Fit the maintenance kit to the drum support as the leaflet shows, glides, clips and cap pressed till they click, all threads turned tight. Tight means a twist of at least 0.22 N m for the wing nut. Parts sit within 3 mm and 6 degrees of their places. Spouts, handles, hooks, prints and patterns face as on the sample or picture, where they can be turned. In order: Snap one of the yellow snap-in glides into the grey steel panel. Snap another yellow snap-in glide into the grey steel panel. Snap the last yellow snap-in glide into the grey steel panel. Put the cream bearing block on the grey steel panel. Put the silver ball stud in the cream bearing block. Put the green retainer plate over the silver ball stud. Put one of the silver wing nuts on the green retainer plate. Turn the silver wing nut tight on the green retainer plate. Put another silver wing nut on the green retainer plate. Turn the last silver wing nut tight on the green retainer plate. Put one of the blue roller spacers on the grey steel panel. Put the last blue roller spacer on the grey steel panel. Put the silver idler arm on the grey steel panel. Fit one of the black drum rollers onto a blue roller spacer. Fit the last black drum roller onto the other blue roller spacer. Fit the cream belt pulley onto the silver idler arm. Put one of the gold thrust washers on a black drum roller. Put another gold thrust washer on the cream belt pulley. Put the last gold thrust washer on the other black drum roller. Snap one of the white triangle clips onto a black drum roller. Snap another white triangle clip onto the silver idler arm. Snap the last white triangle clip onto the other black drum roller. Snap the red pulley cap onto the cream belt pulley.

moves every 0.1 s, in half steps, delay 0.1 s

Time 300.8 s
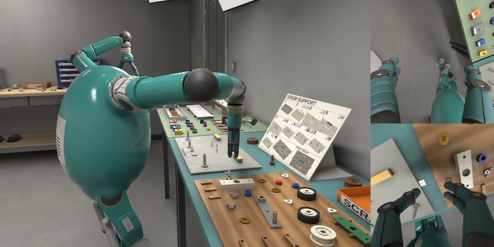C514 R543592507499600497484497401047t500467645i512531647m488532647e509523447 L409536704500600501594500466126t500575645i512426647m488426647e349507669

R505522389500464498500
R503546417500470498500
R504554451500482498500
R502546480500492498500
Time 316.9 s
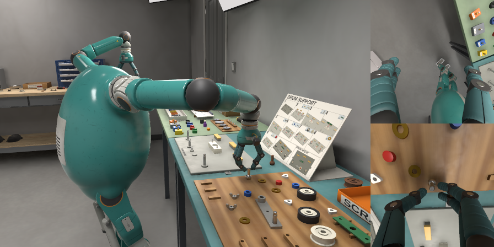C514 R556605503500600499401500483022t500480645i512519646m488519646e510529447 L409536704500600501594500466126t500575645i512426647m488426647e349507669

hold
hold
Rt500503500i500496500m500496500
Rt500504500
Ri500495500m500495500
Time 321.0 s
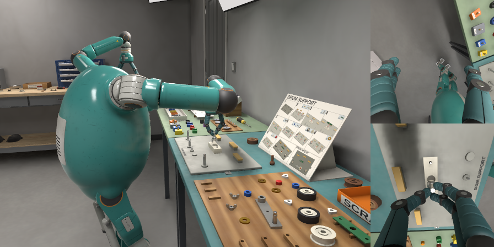C514 R532595587499600500401499483000t500490645i512510647m488502644e534545513 L409536704500600501594500466126t500575645i512426647m488426647e349507669

hold
hold
Ri500489495
hold
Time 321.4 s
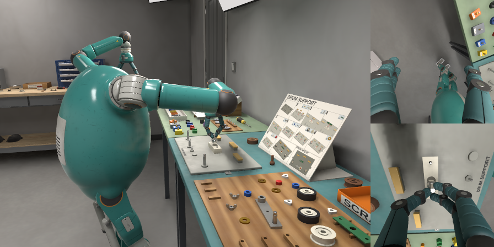C514 R532598587499600500401499483000t500490645i512510647m488502644e534546512 L409536704500600501594500466126t500575645i512426647m488426647e349507669

hold
hold
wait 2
R502502500496500504500
R504506502489500513500
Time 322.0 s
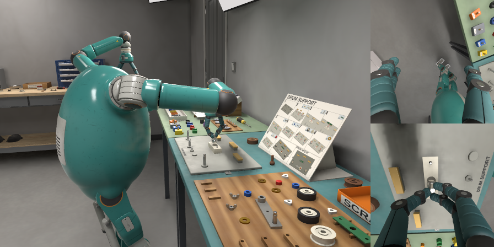C514 R532598587499600500401499483000t500490645i512510647m488502644e534546512 L409536704500600501594500466126t500575645i512426647m488426647e349507669

R504508502487500513500
R502510502493500507500
R500510500
R500510498
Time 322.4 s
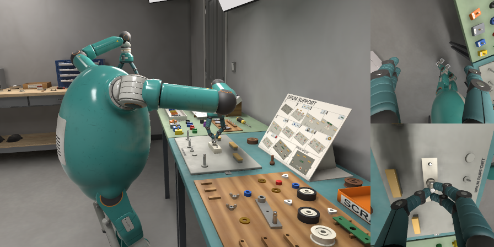C514 R532599587492599493402491483000t500490645i512510647m488502644e533547516 L409536704500600501594500466126t500575645i512426647m488426647e349507669

R500510500
R500510500
R500510500
R500510500
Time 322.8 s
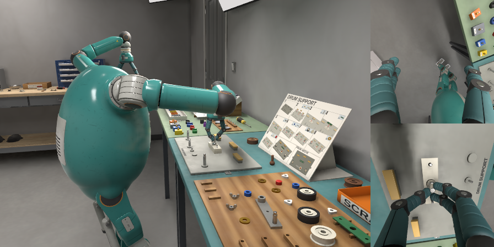C514 R532601587492599493402491483000t500490645i512510647m488502644e533548516 L409536704500600501594500466126t500575645i512426647m488426647e349507669

R498512500
R498512500
R500510500
R502510500
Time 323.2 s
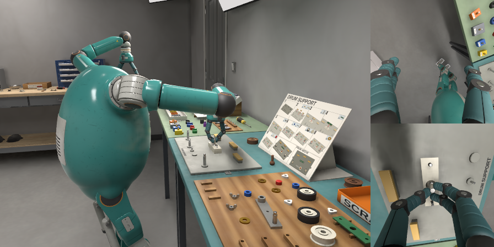C514 R532604587492599493402491483000t500490645i512510647m488502644e533549516 L409536704500600501594500466126t500575645i512426647m488426647e349507669

R500510500
R500510500
R500498500
R500494500
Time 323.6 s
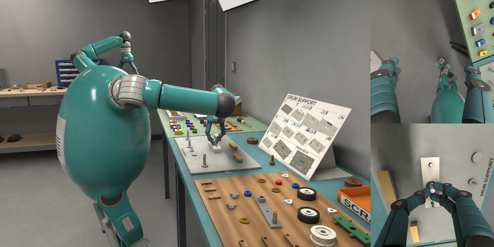C514 R532605587492599493402491483000t500490645i512510647m488502644e533550516 L409536704500600501594500466126t500575645i512426647m488426647e349507669

hold
hold
hold
hold
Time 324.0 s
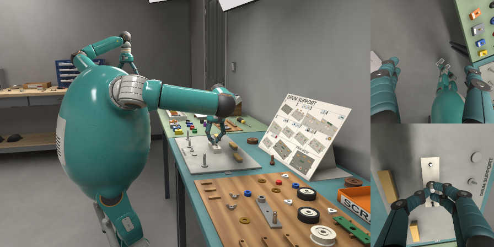C514 R532605587492599493402491483000t500490645i512510647m488502644e533550516 L409536704500600501594500466126t500575645i512426647m488426647e349507669

R500498500t500503499i500494498
Rt500501500i500499500
Rt500499500i500501500m500501500
Rt500498499i500502499m500503500
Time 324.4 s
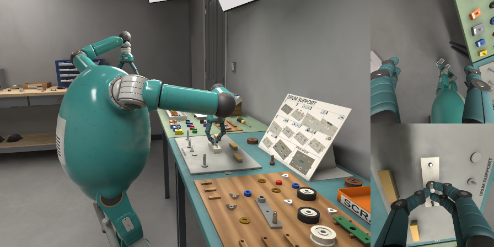C514 R532604587492599493402491483000t500489645i512510647m488502644e533549516 L409536704500600501594500466126t500575645i512426647m488426647e349507669

Rt500496499i500503499m500505500
Rt500493500i500506499m500510501
Rt500492501i500508500m500512502
Rt500495501i500506500m500511502
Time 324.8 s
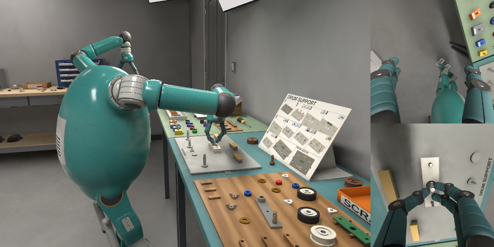C514 R532604587492599493402491483008t500485645i512513646m488507644e533549516 L409536704500600501594500466126t500575645i512426647m488426647e349507669

hold
Ri500501500m500505501
hold
hold
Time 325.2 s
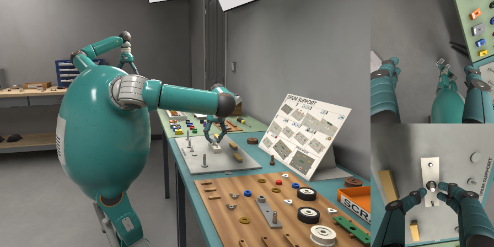C514 R532604587492599493402491483021t500480646i512519646m488518646e533549516 L409536704500600501594500466126t500575645i512426647m488426647e349507669

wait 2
R500492500
R500472500
R500452500
R500442500
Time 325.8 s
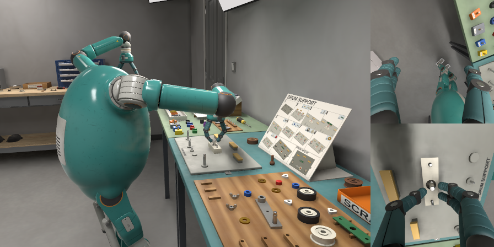C514 R532602587492599493402491483022t500480646i512519646m488519646e533548516 L409536704500600501594500466126t500575645i512426647m488426647e349507669

R500448500
R500470500
hold
hold
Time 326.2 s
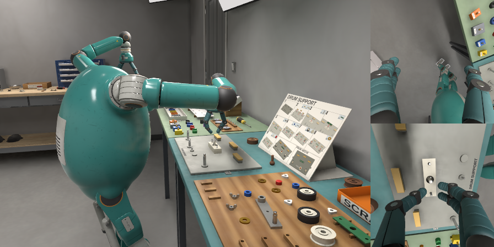C514 R532592587492599493402491483022t500480646i512519646m488519646e534543516 L409536704500600501594500466126t500575645i512426647m488426647e349507669

hold
hold
R500502500
R500504500
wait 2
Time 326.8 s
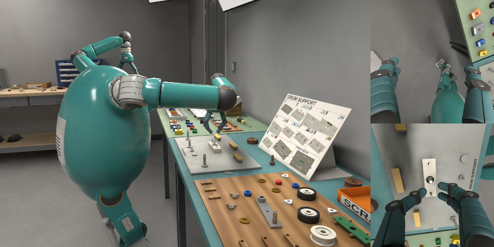C514 R532592587492599493402491483022t500480646i512519646m488519646e534543516 L409536704500600501594500466126t500575645i512426647m488426647e349507669

hold
B500499501
B499494505
B497487511
B495480518
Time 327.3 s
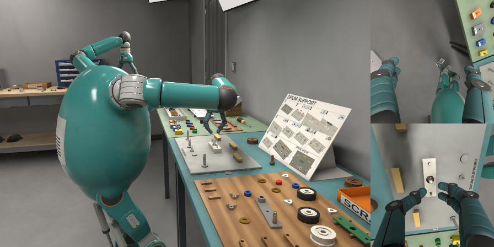C514 R532592587492599493402491482022t500480646i512519646m488519646e535543516 L408537703500600501594500467126t500575645i512426647m488426647e348507668

B493473524
B493469527
B493467529
B493468528
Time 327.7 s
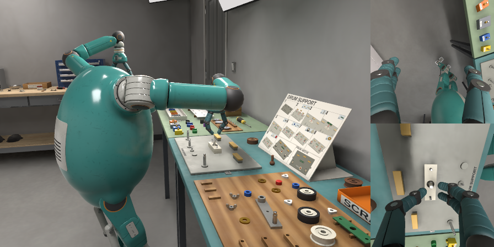C514 R533592583492599493404491475022t500480646i512519646m488519646e540543513 L401536689500600501596500474126t500575645i512426647m488426647e344507653

B493469527
B494473523
B495480518
B497487512
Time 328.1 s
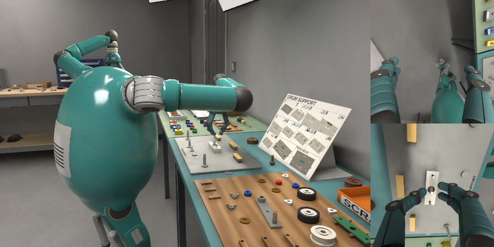C514 R535592579493599492406491468022t500480646i512519646m488519646e547543510 L395536675500600501598500481126t500575645i512426647m488426647e341507634

hold
hold
hold
hold
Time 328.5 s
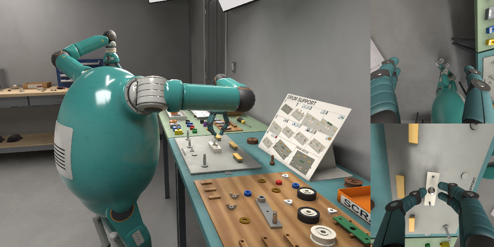C514 R535592579493599492406491467022t500480646i512519646m488519646e549543510 L394536673500600501598500483126t500575645i512426647m488426647e340507629

hold
hold
hold
hold
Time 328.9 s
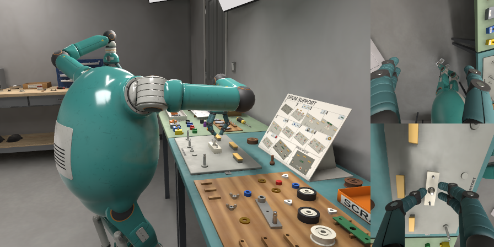C514 R535592579493599492406491467022t500480646i512519646m488519646e549543510 L394536673500600501598500483126t500575645i512426647m488426647e340507629

R510496475500494500500t500492500i500507500m500508500
R524494448502486500500t500484500i500516500m500516500
R534496425502480500500t500476500i500523500m500524500
R540500408502478502500t500473500i500527500m500527500
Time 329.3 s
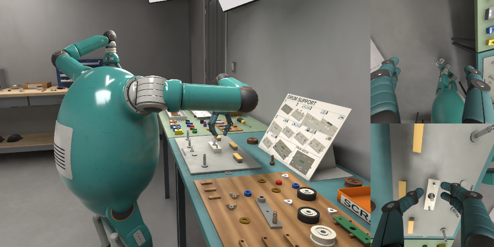C514 R538592571494600492409491460040t500471646i512528647m488528646e551543504 L394536673500600501598500483126t500575645i512426647m488426647e340507629

R544502402500476502500t500472500i500529500m500529500
R546500400500474500500t500473500i500529500m500529500
R543500398502474500500t500477500i500523500m500522500
R543500398502474502500i500515499m500515499
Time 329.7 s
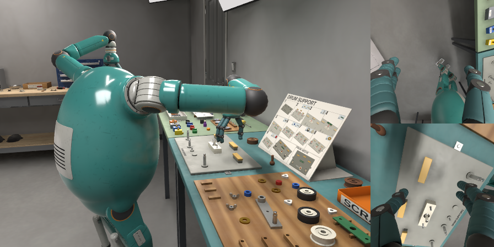C514 R548592550495600492417492444108t500437646i512562648m488562647e553541483 L394536673500600501598500483126t500575645i512426647m488426647e340507629

R546500400500474502500t500492499
R547500398500474500500
R544500400500474500500t500499499m500501500
R544500400502474500500
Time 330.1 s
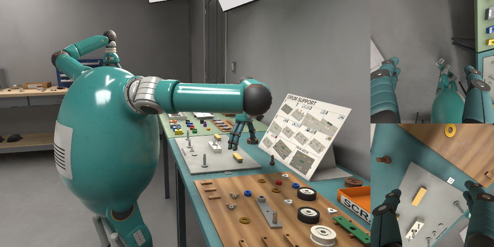C514 R557592528496600493430492429126t500427646i512572647m488572646e550536461 L394536673500600501598500483126t500575645i512426647m488426647e340507629

R546500400502474500500
R545500398502474500500
R545500398502474500500
R545500398502474500500
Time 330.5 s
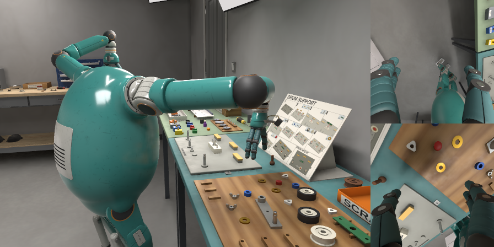C514 R567592506497600494445493417126t500427645i512572647m488572646e541527443 L394536673500600501598500483126t500575645i512426647m488426647e340507629

R546500400502474500500
R546500400502472500500
R545500398502472500500
R545500398502474500500
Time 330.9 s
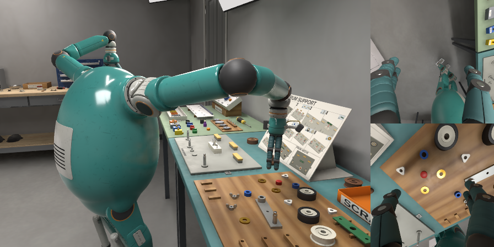C514 R576592484498600495462494408126t500427645i512572647m488572646e531517432 L394536673500600501598500483126t500575645i512426647m488426647e340507629

R545500398502474500500
R546502400502474500500
R545502398502474500500
R545500398502474498500
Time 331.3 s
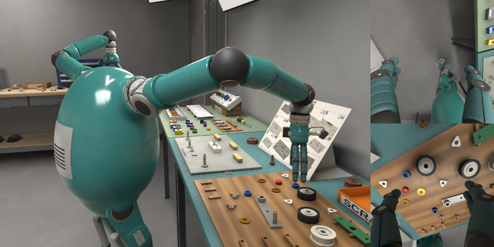C514 R586592462498600496480496402126t500427645i512572647m488572646e526510429 L394536673500600501598500483126t500575645i512426647m488426647e340507629

R545500398502472498500
R545500398500472498500
R545500398502474498500
R543502398502474500500
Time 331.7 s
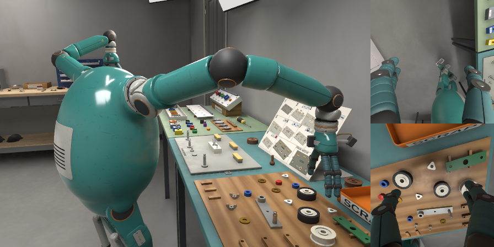C514 R596592440500600498500498400126t500427645i512572647m488572646e525510429 L394536673500600501598500483126t500575645i512426647m488426647e340507629

R544512402502474500500
R542524410502474498500
R529540437500480498500
R515554467500488498500
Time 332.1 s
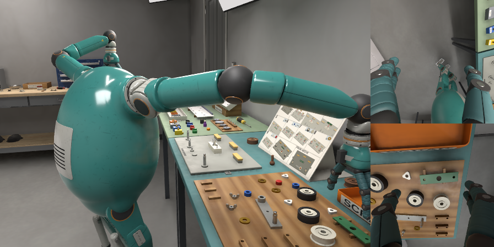C514 R604595420500600501518501402126t500427645i512572647m488572646e531521430 L394536673500600501598500483126t500575645i512426647m488426647e340507629

R507548487498494498500
R502532496
R500516498
R500506500500500500500
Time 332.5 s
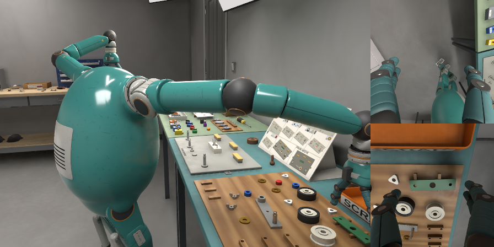C514 R605604417501600500522500402126t500427645i512572647m488572646e533529432 L394536673500600501598500483126t500575645i512426647m488426647e340507629

hold
R500500502
hold
hold
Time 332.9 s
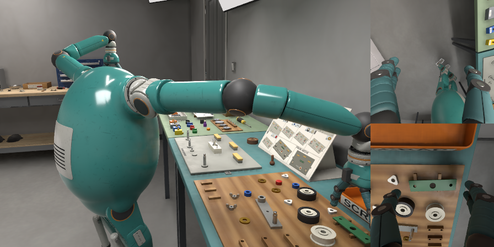C514 R605605417501600500522500402126t500427645i512572647m488572646e534529432 L394536673500600501598500483126t500575645i512426647m488426647e340507629

hold
hold
hold
R500498500
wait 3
R500522498
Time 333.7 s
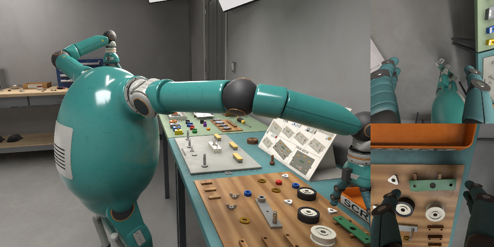C514 R605604417501600500522500402126t500427645i512572647m488572646e533529432 L394536673500600501598500483126t500575645i512426647m488426647e340507629

R500542496500502500500
R500544496
R502528498
R500514500e506504505
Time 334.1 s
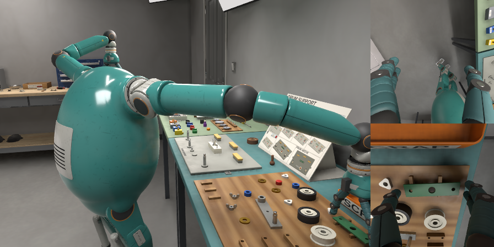C514 R605611417501600500521500402126t500427645i512572647m488572646e534533433 L394536673500600501598500483126t500575645i512426647m488426647e340507629

R500504500
hold
Rt500505500i500496500m500495500
Rt500513500i500488500m500488500
Ri500488500m500488500
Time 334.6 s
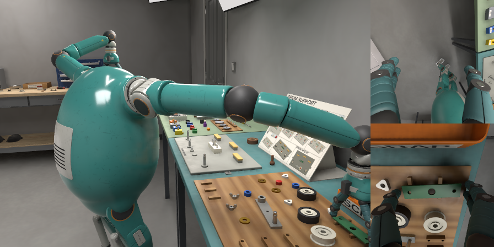C514 R605613417501600500521500402126t500427645i512571647m488571647e535534433 L394536673500600501598500483126t500575645i512426647m488426647e340507629

Rt500504501i500498501m500498501
Rt500509504i500495503m500495503
Rt500518505i500488504m500488504
Rt500519503i500485503m500485503
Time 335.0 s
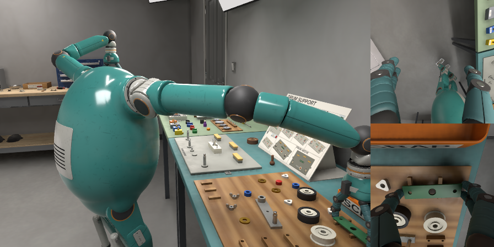C514 R605613417501600500521500402114t500435646i512565647m488565647e535534433 L394536673500600501598500483126t500575645i512426647m488426647e340507629

Rt500520502i500484502m500484502
hold
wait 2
R500488500
R500472500
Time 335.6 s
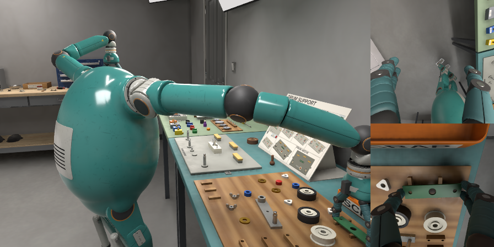C514 R605612417501600500521500402111t500436647i512564648m488564648e535534433 L394536673500600501598500483126t500575645i512426647m488426647e340507629

R502448500
R500432500
R500420500
R500422500
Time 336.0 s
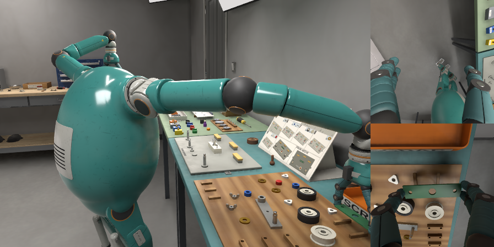C514 R605601417501600500521500402111t500436647i512564648m488564648e534528432 L394536673500600501598500483126t500575645i512426647m488426647e340507629

R498452498
hold
R500500500
hold
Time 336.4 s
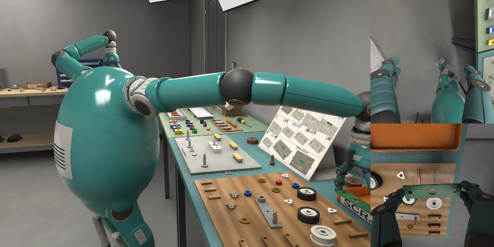C514 R605592417501600500521500402111t500436647i512564648m488564648e532523432 L394536673500600501598500483126t500575645i512426647m488426647e340507629

B500501499
B499505493
B497513482
B495521471
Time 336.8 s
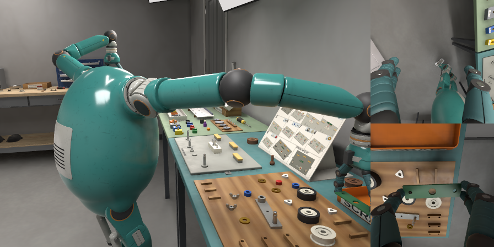C514 R603593415500600500520500402111t500436647i512564648m488564648e531523431 L395536674500600501598501481126t500575645i512426647m488426647e340507630

B494527463
B494529461
R500498502 B494527463
B495521470
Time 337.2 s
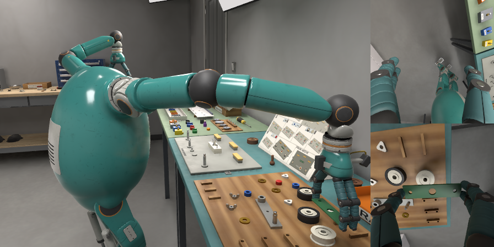C514 R580592405501600500509500400111t500436647i512564648m488564648e513523428 L401536685500600501596500471126t500575645i512426647m488426647e343507645

B497513480
hold
hold
hold
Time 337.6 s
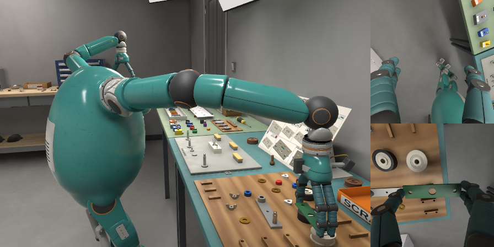C514 R570592400501600500504500400111t500436647i512564648m488564648e501523427 L405536689500600501594500466126t500575645i512426647m488426647e345507655

hold
hold
hold
hold
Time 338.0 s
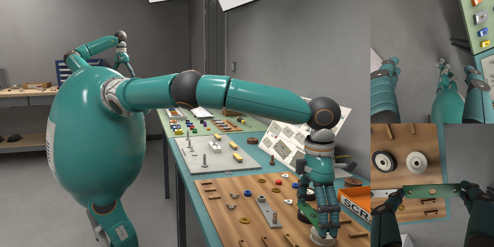C514 R571592400501600500504500400111t500436647i512564648m488564648e502523427 L405536689500600501594500466126t500575645i512426647m488426647e345507654

hold
R493496533
R484494570
R477494602500498500500
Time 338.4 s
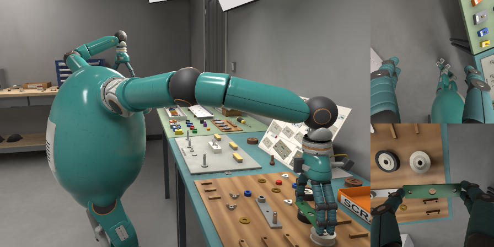C514 R570592405501600500504500400111t500436647i512564648m488564648e500521427 L406536688500600501594500466126t500575645i512426647m488426647e345507654

R472498621502496500500
R471500629
R471500629502498500500
R471500631502498500500
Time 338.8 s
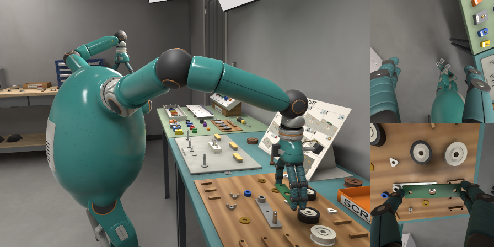C514 R565591430501600500506500400111t500436647i512564648m488564648e493510425 L406536689500600501594500466126t500575645i512426647m488426647e345507654

R471500631
R471500631502496502500
R473500629
R473500627
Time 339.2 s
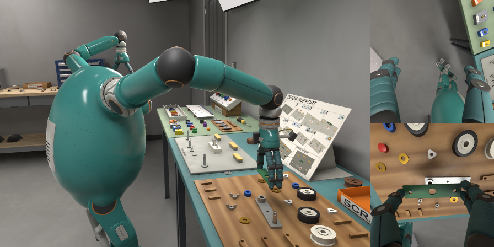C514 R559591458501600500508500400111t500436647i512564648m488564648e494509426 L406536689500600501594500466126t500575645i512426647m488426647e345507654

R473500629500498500500
R471500629500496500500
R471500627e555552535
R473498627502498502500
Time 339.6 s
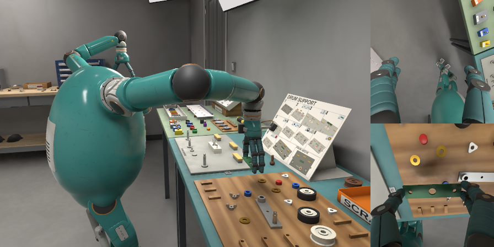C514 R553592486501600500510500401111t500436647i512564648m488564648e502519429 L406536689500600501594500466126t500575645i512426647m488426647e345507654

R473498629
R471502629502498502500
R473500627500496500500
R473500629
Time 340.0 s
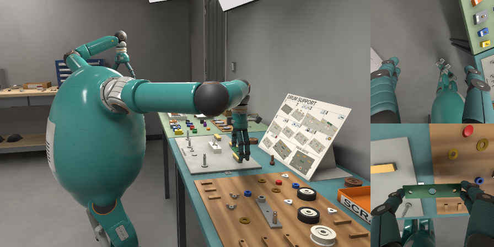C514 R547592513501600501512501401111t500436647i512564648m488564648e516531442 L406536689500600501594501466126t500575645i512426647m488426647e345507654

R471500629502498500500
R473500627502498500500
R473498627500496500500
R471498629
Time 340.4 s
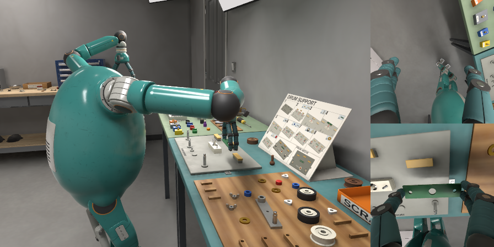C514 R541592541501600501514501401111t500436647i512564648m488564648e527540464 L406536689500600501594500466126t500575645i512426647m488426647e345507654

R473500629
R473500627502498500500t500519501i500483502m500484502
R473502625502496500500
R475514609
